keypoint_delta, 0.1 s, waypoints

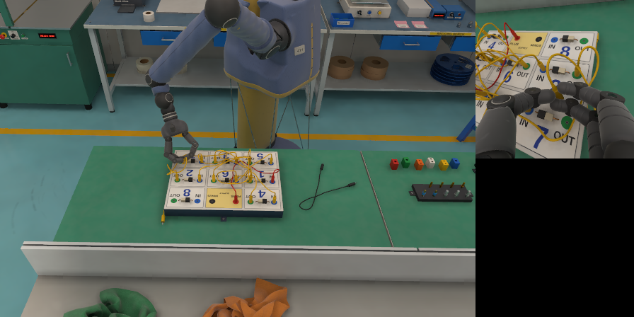R -200 1100 1155, 32 75 -57, -95 24 -22, 0, tips 0 -11 159, 15 13 160, -15 3 158. Base. Camera 1194, 1 68 73, 100 -2 0

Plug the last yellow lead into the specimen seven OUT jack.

R500500500t500509493i500484488m500508506 B500500500
